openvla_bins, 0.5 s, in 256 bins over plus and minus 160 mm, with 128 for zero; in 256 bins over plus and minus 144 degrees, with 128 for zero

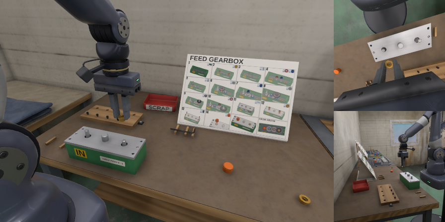R -130 9 482, -1 88 48, -96 -14 23, 21. Base. Camera 394, 2 -88 -48

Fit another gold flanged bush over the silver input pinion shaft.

48 134 135 128 128 128 0 128 128 128
